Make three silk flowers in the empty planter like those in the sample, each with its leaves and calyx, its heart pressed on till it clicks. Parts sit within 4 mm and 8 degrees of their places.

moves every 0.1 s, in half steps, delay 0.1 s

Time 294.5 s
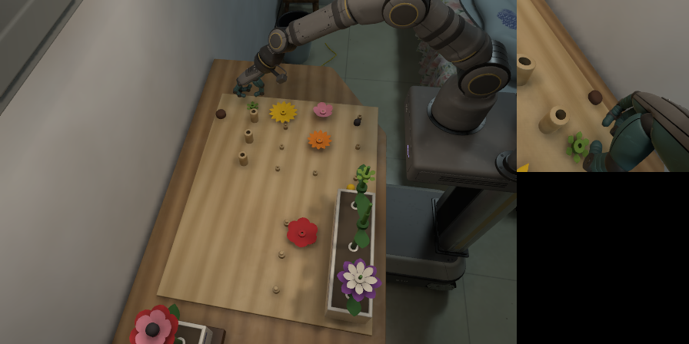C558 R475709445500600500400500498014t514521591i514558592m505537562e564621427

R503556505
R503544503
R500526502
hold
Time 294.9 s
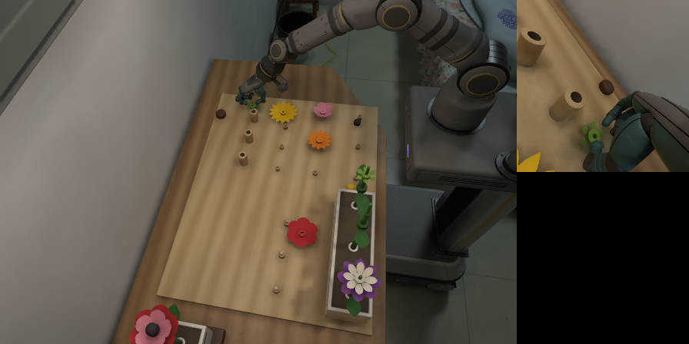C558 R475716446500600500400500497014t514521591i514558592m505537562e562625430

hold
hold
Rt501503500i501497500
Rt501505500i501495500
Ri501495500
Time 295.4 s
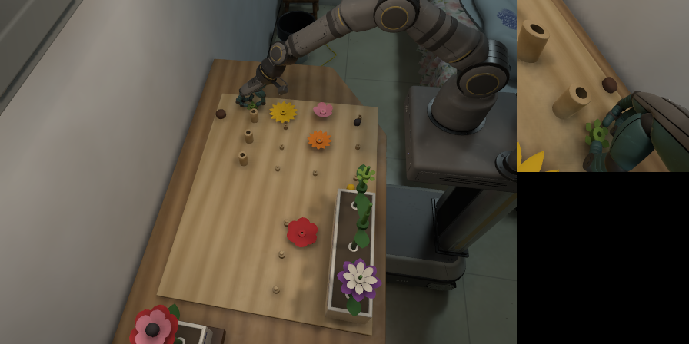C558 R475717446500600500400500497012t514522591i515556592m505537562e562626430

Ri500495500
Rt500502500i500495500
Rt500501500i500497500
Rt500499499i501498498
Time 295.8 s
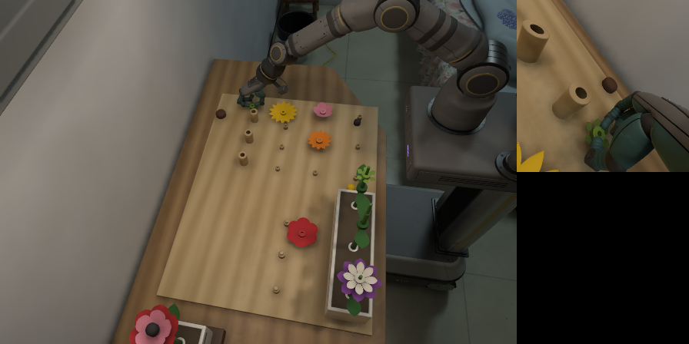C558 R475717446500600500400500497007t515525591i515551592m505537562e562626430

Rt500502498i501497497m500500497
Re498500492
R500492502t500504499i500496499
R500480500t500504499m500500497
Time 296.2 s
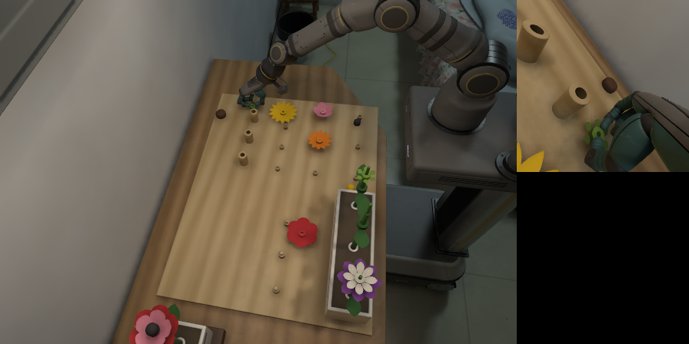C558 R475717446500600500400500497006t515525590i515551591m505537560e562626429

R500464500
R502456500t501505498i501495498m500500497
R500452502m500500497
R500458500
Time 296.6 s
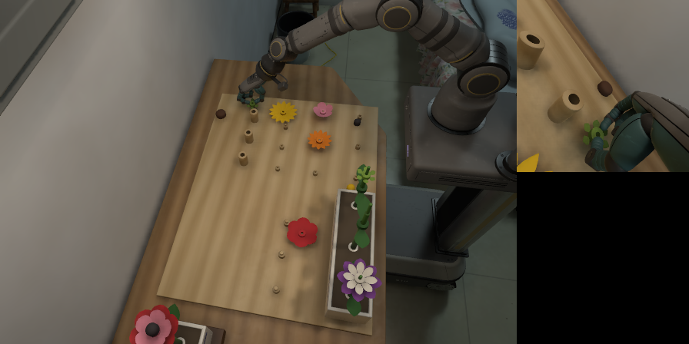C558 R475711446500600500400500497006t515525591i515550592m505537556e563622427

R500470502
Rm500501498
hold
hold
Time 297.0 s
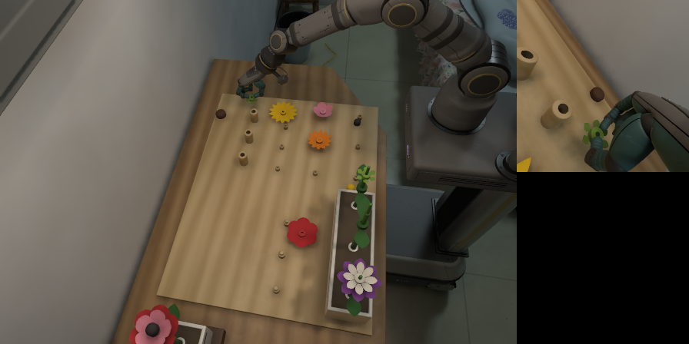C558 R475707446500600500400500497006t515525591i515550592m505537554e564621426

hold
R501486498
R505470495
R516440480500502500500
R530420464
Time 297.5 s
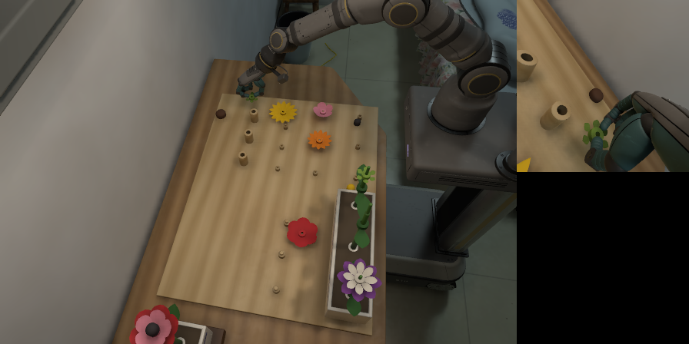C558 R475704446500600500400500497007t515525591i515550592m505538553e566618425

R545406441498504500500
R556404426
R563408414498504500500
R566414407498504499500
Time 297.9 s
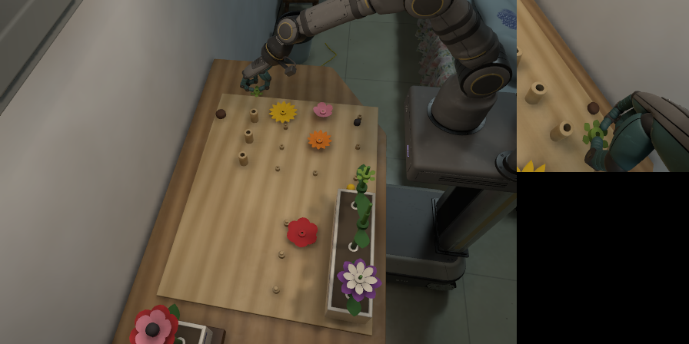C558 R482689436499600499400499499007t515525591i515550592m505538553e577606417

R566420401496504499500
R566424399496504499500
R565426395496504499500
R565430395498504499500
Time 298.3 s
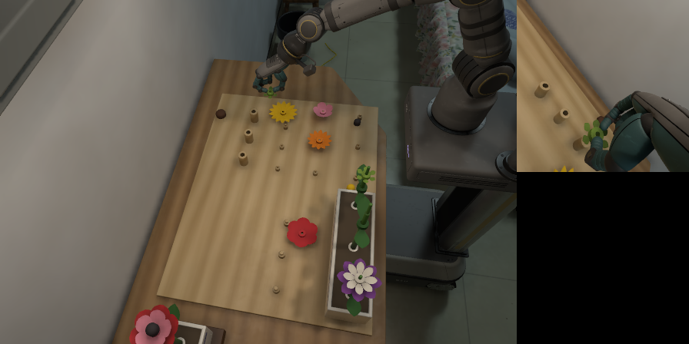C558 R494675417499600497400499501007t515525591i515550592m505538553e592598410

R562432392498504499500
R562434392498504499500
R559434390496506499500
R559436388496506499500
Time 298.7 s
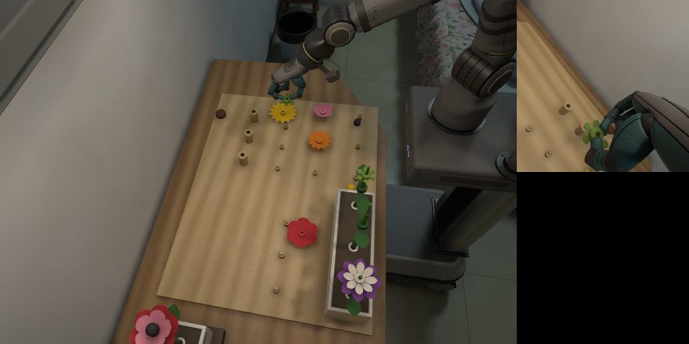C558 R503665401499600496400499503007t515525591i515550592m505538553e605594411

R558438387496506499500
R556440385
R555440383496504501500
R553442384496506501500
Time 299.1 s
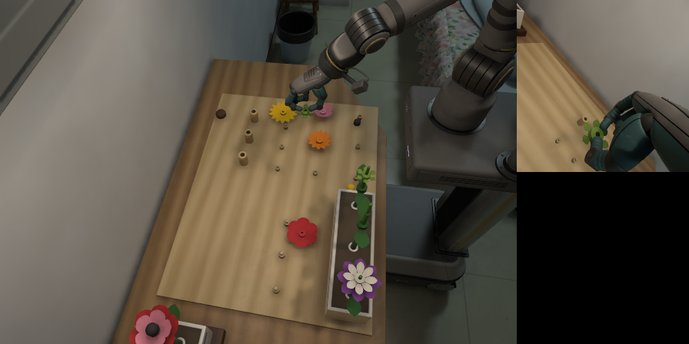C558 R513653379499600494400499506007t515525591i515550592m505538553e611594413

R553444382
R551446380498504499500
R548446379498504499500
R548448377496504499500
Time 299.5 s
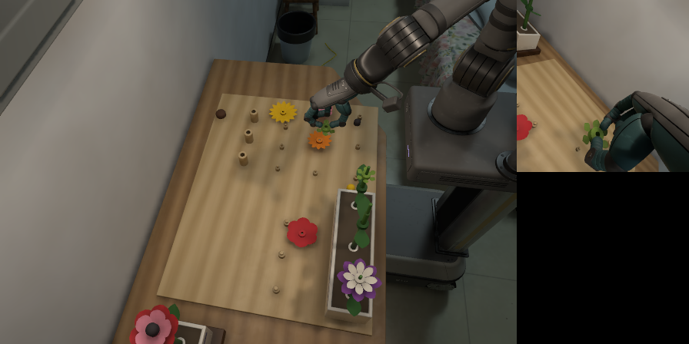C558 R521645361498600493400499509007t515525591i515550592m505538553e611594410

R545450375
R543454376496504499500
R539458377
R535466384
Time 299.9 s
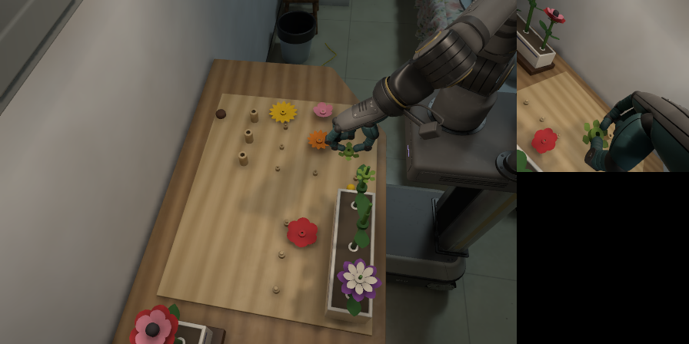C558 R529636337499600491401500512007t515525591i515550592m505538553e606596401

R528484406498502500500
R519502436
R508520467
R503530487
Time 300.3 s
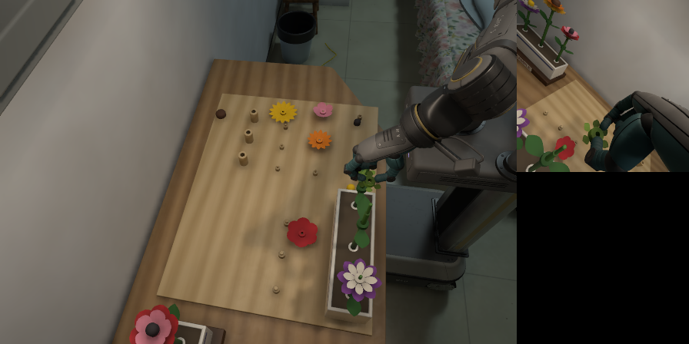C558 R532634324498600491401499513007t515525591i515550592m505538553e602599393

hold
R499514502
hold
hold
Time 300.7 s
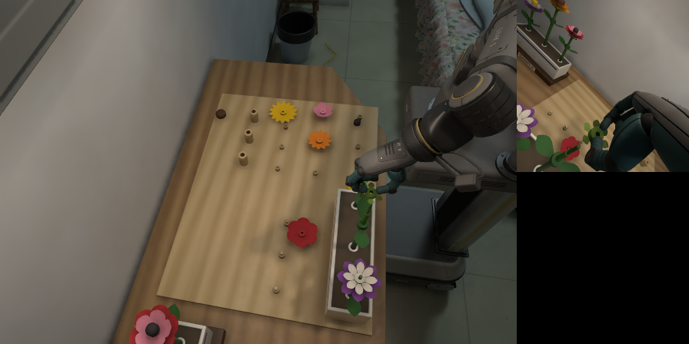C558 R533638323498600490401499513007t515525591i515550592m505538553e602599393

hold
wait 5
R502508501
R506516499
R508526498
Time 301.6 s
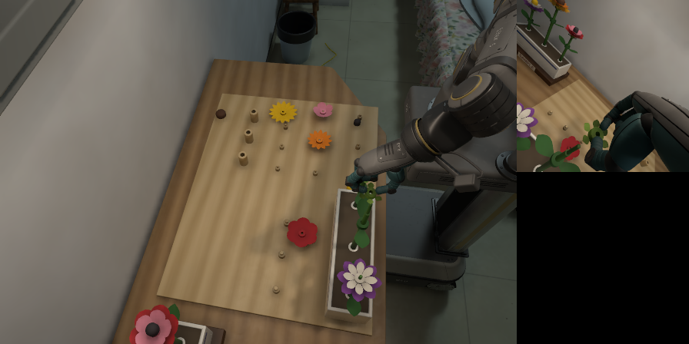C558 R533639323498600491401499513007t515525591i515550592m505538553e602599393

R508530498
R504530501
R502526501498500500500
R500520502
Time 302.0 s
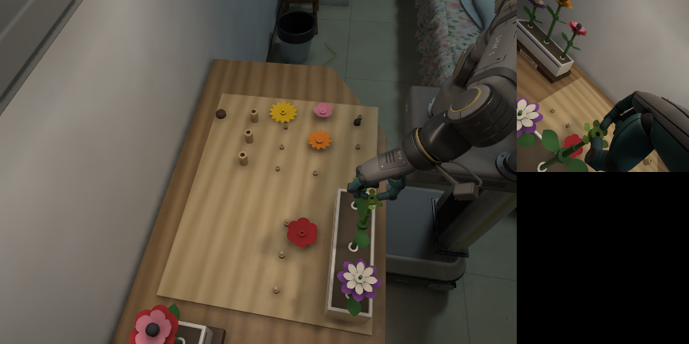C558 R534644322498600490401499513007t515525591i515550592m505538553e603598393

R499518502
R499510502
hold
hold
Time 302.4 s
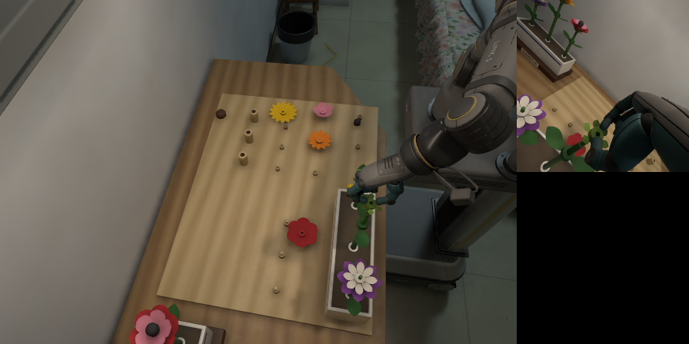C558 R534647322498599490401499513007t515525591i515550592m505538553e603598393

hold
R499508502
R499516502
R499528502
R499532502
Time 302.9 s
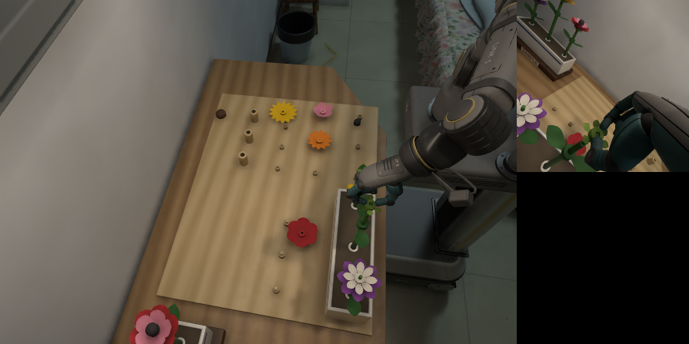C558 R534649322498599490401499513007t515525591i515550592m505538553e603598393

R501532504
R501526504t500504498i500497499
Rt500501500i500499500
R499506502t500499500i500501500
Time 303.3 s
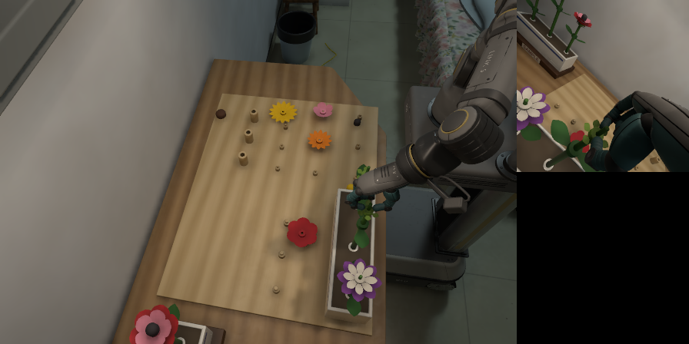C558 R534654322498599490401499513007t515525591i515550592m505538553e603598393

Rt500498500
Rt500497500i500503500
Rt499495500i499507500m500499504
Rt499498500m500500505
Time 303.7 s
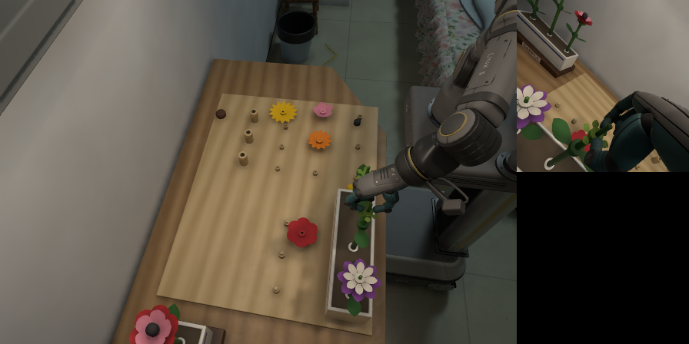C558 R534654322498599490401499513010t515523591i515552592m505538553e603599393

Rm500500505
Rm500500505
Rm500499504
Rm500499503
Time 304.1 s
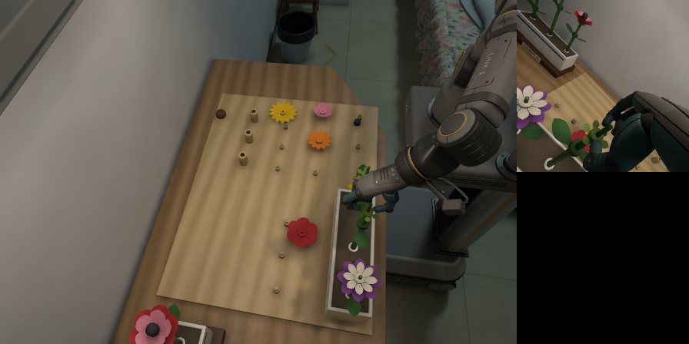C558 R534654322498599490401499513014t514521591i514558592m505537561e603599393

hold
Rm500500501
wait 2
R499484502
R499466502
R499442502
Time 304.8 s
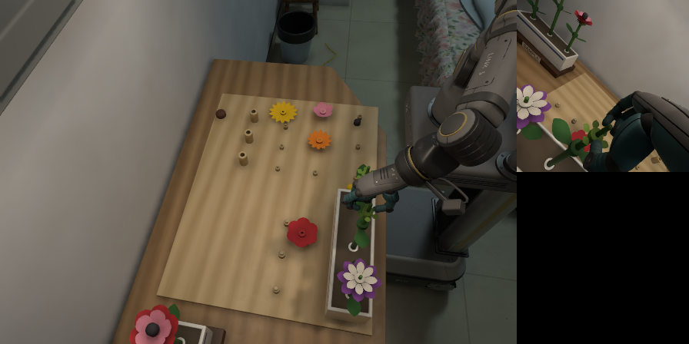C558 R534652322498599490401499513013t514521591i514558592m505536562e603598393

R500428506500500500500
R499438521
R496460540
R492492574502502500500
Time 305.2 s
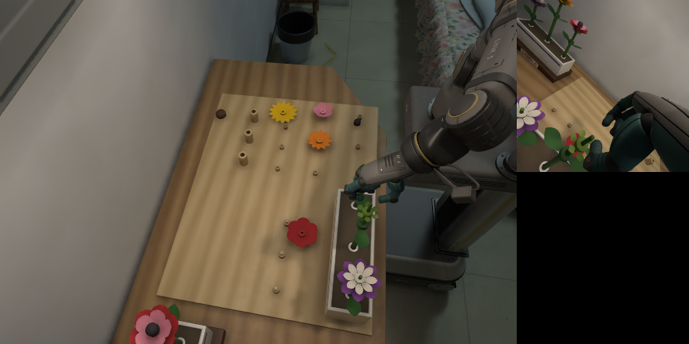C558 R534642324498599490401499513013t514521591i514558592m505536562e604598395

R485516605502504500500
R480536627502506500500
R476546636502506500500
R474552636504506499500
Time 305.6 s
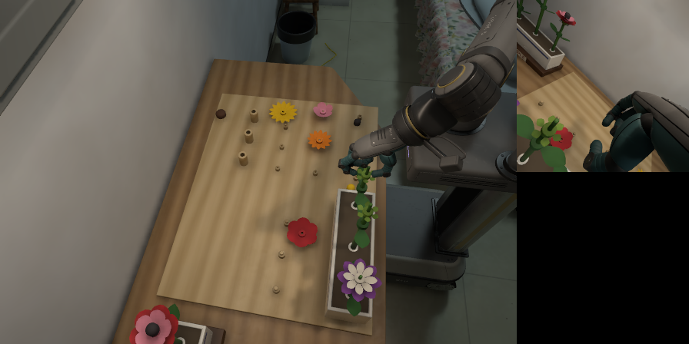C558 R532646340497600491401499515013t514521591i514558592m505536562e609594406

R472556635504506499500
R469558633504506499500
R465558632504506499500
R463558633504506499500e510500533
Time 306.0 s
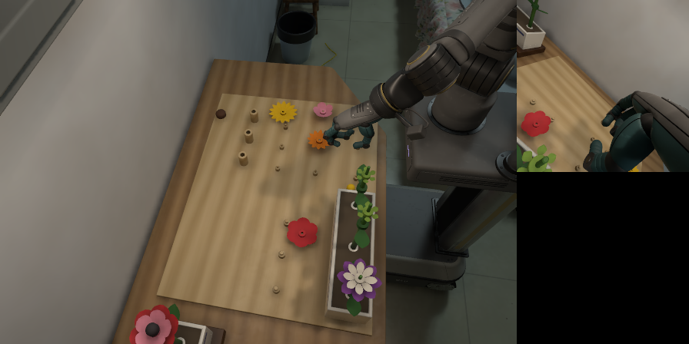C558 R528655362498600493402499518013t514521591i514558592m505536562e615594414

R461560631506506499500e504500524
R460562628504508499500e496502516
R457564626504508499500
R455564625504508499500
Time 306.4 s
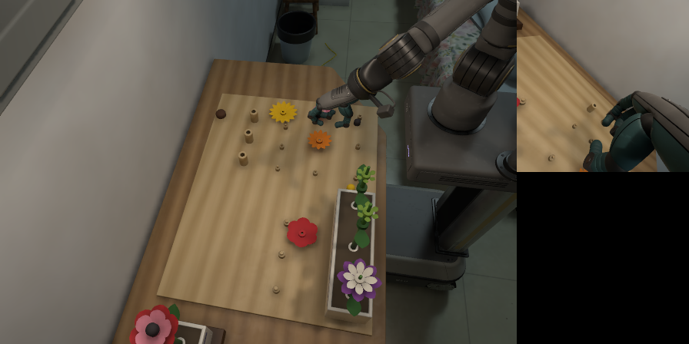C558 R521667386498600495402499522013t514521591i514558592m505536562e615594417

R453564625504506499500
R449566626504506499500
R448566622504506499500
R446568623504508499500
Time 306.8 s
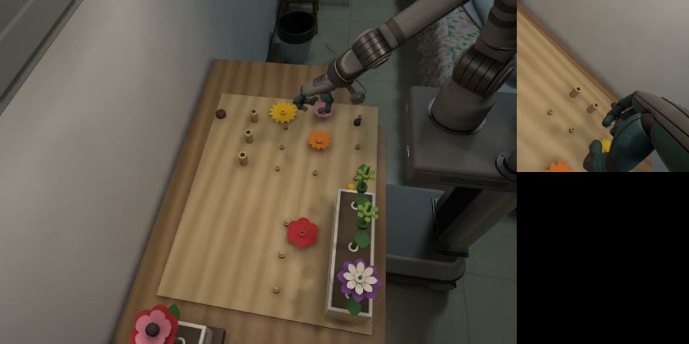C558 R515676405499600497403500525013t514521591i514558592m505536562e609594414

R443568619504508499500
R441570618504506501500
R440572614504504501500
R446574598504504501500
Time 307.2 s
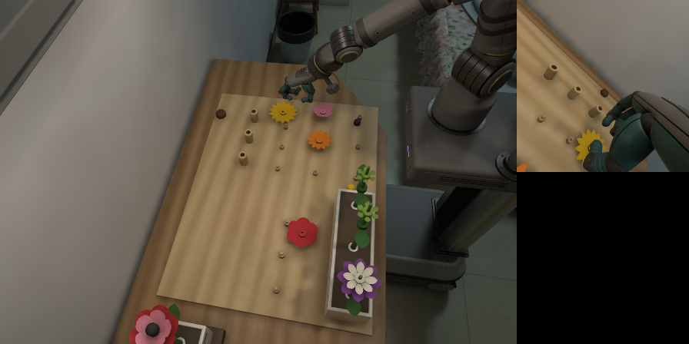C558 R506688424500600499404500529013t514521591i514558592m505536562e594598410

R456570579
R471560548
R485548524
R496530507
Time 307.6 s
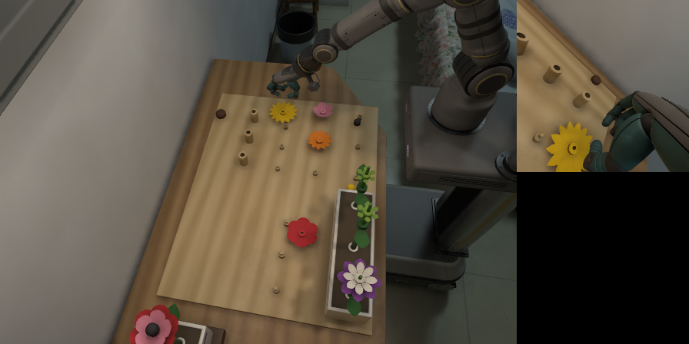C558 R499699437500600500405500530013t514521591i514558592m505536562e582603415

hold
hold
hold
hold
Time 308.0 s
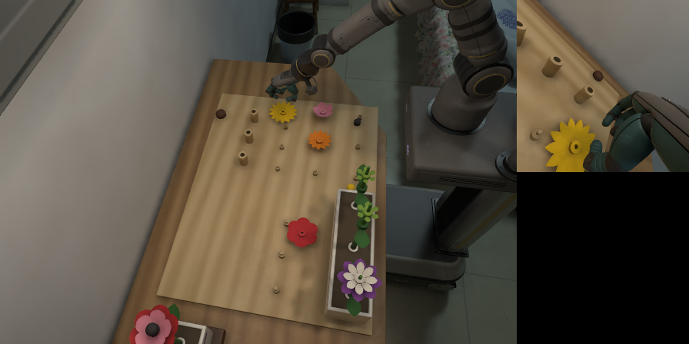C558 R499702437500600500405499530013t514521591i514558592m505536562e581604416

hold
hold
R500500498
hold
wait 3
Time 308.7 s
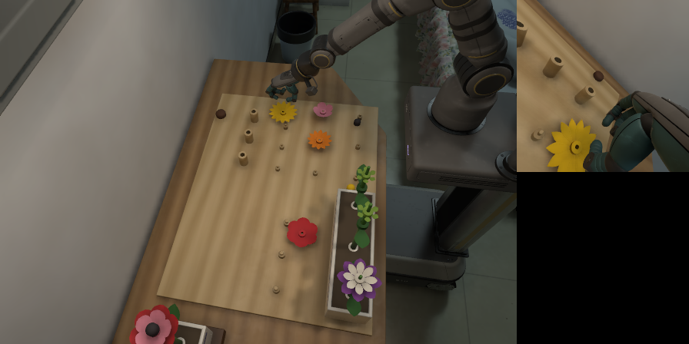C558 R499702437500600500405500530013t514521591i514558592m505536562e581604415

R500508502
R501520504
R502542508
R500558510500502500500
R500564510
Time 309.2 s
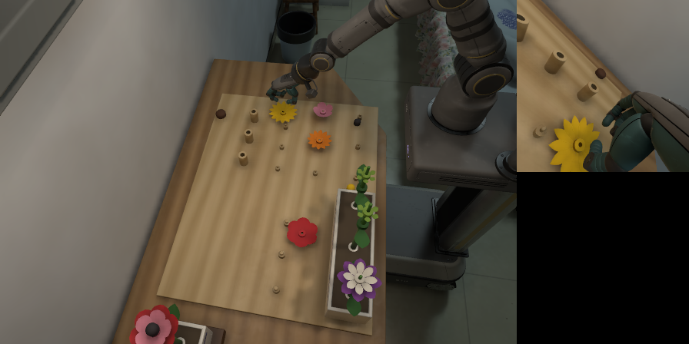C558 R499708438500600501405500530013t514521591i514558592m505536562e578606417

R500556506
R500544502
R500530500
R500518500
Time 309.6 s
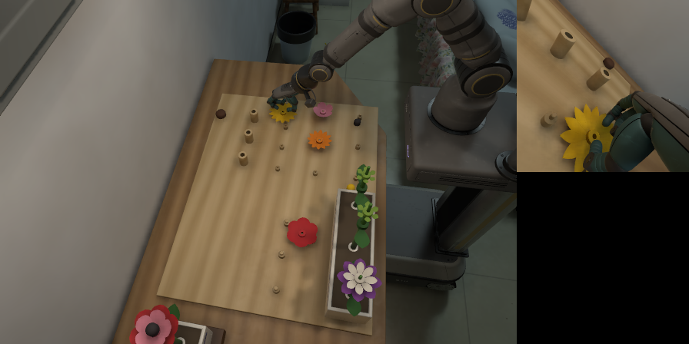C558 R499716438500600501405500531013t514521591i514558592m505536562e573609418

hold
R500502502
hold
Rt501505500i501495500
hold
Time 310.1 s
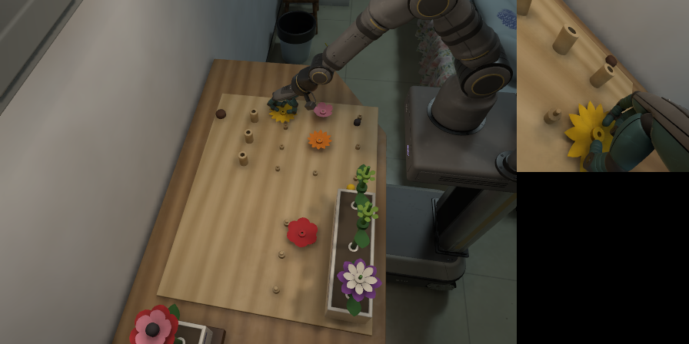C558 R499717438500600501405500531010t514523591i515556592m505536562e573610418

Ri501495500
Ri500495500
Rt500501500i500495500
Rt500498499i500498499
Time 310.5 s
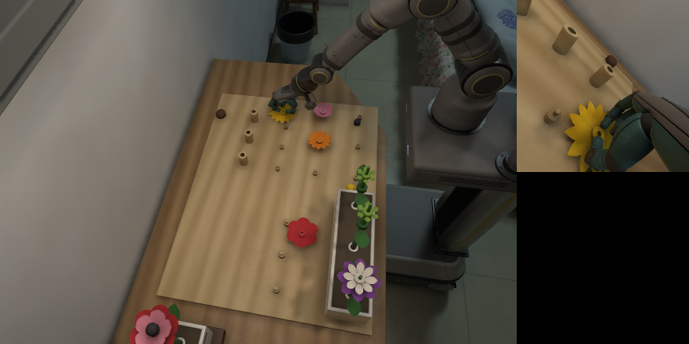C558 R499717438500600501405499531007t515525591i515551593m505536562e573610418

Rt500501498i501497497m500500498
Rt500502498m500500497
R500496500t500505498i500496498
R500486500m500500497
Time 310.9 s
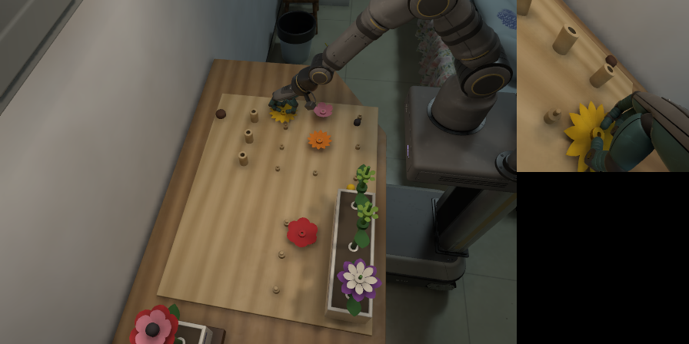C558 R499717438500600501405500531007t515525590i515551591m505537560e573610418

R500472500i501495499m500500497
R500460502
R500454502m500500497
R500456502
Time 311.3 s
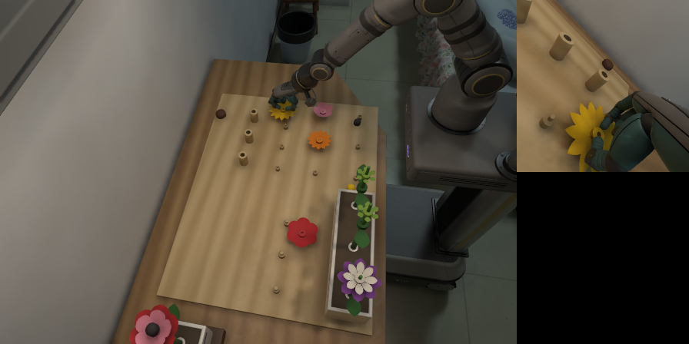C558 R499711438500600501405499531006t515525590i515551592m505537556e576607418

R498464500
Rm500500498
hold
R500498502
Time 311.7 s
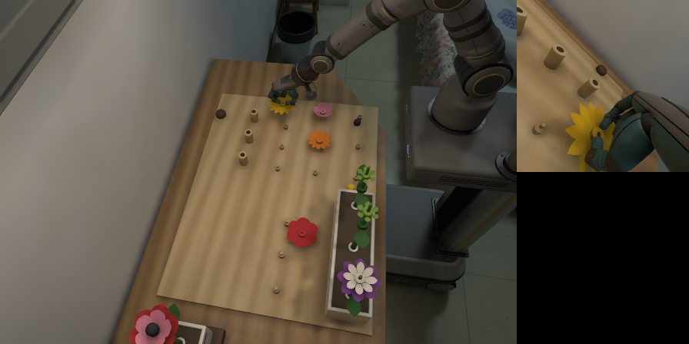C558 R499707438500600501405500531006t515525590i515551592m505537554e578606417

Rm500501499
hold
R500498500
R500486500
R501468496500498500500
R507440480500496500500
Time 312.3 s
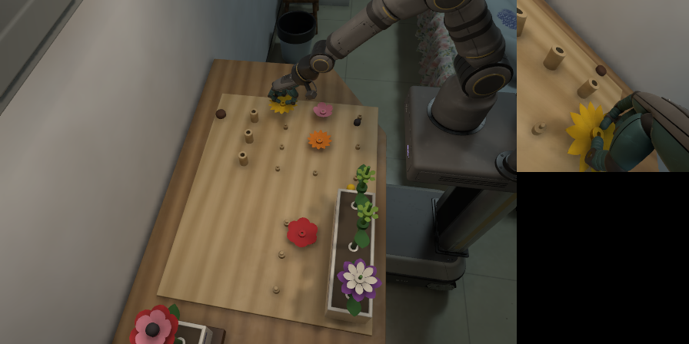C558 R499705438500600501405500531007t515525590i515551592m505538553e580605416

R513416460500494500500
R519398436500492500500
R523394420500492500500
R528398406500490500500
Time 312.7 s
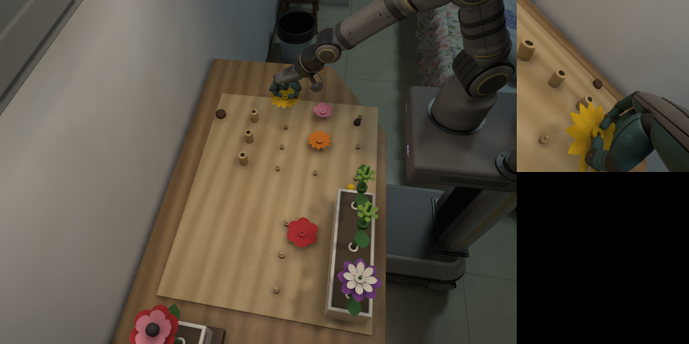C558 R502688427499600501404499526007t515525590i515551592m505538553e591599411

R531404400500490500500
R534410395500488502500
R533412391500488502500
R532416389500488502500
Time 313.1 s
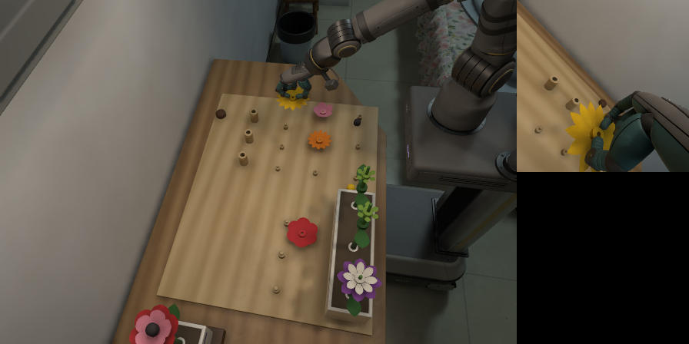C558 R506675412498600501402498521007t515525590i515551592m505538553e604595411

R534418387500488500500
R534420387500488500500
R536420386500488500500
R535424384500486502500
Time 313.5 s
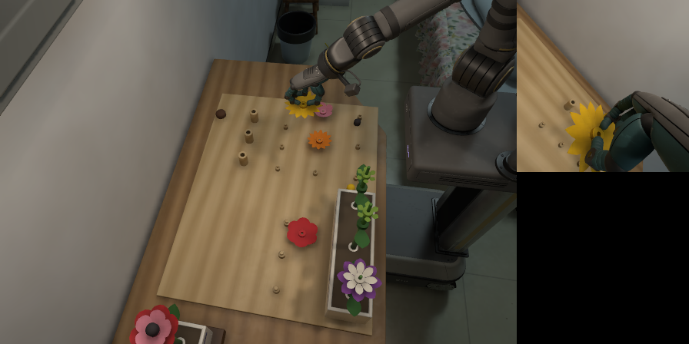C558 R512661393498600501401497514007t515525590i515551592m505538553e611594414

R535424384500486502500
R535428382500486502500
R535428382500486502500
R537430382500488500500
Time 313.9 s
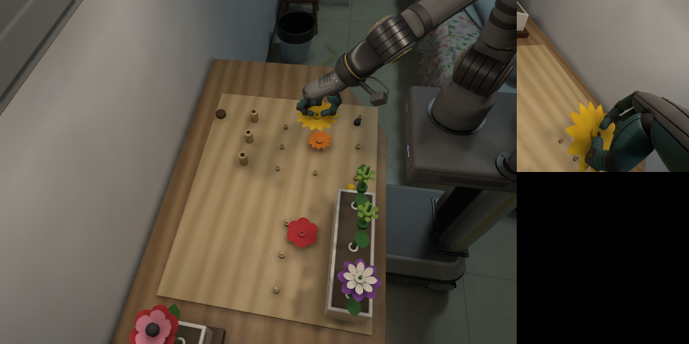C558 R518647370496600502400496505007t515525590i515551592m505538553e612594413

R537430382500488500500
R536432380500488500500
R536434380500488502500
R536436380500488502500
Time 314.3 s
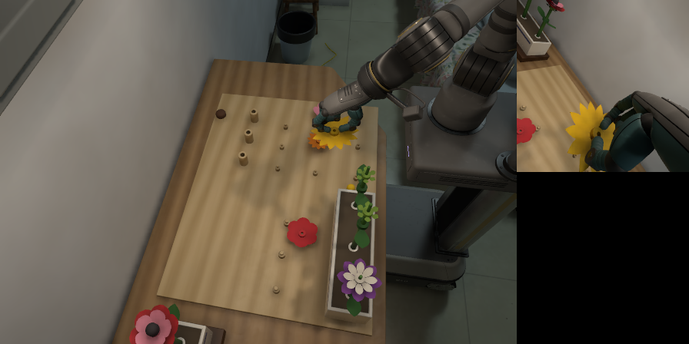C558 R523637352495600502400496499007t515525590i515551592m505538553e609594407

R536438380499490502500t501504499i501494497
R536444380498490500500
R534454387498492500500
R527474409
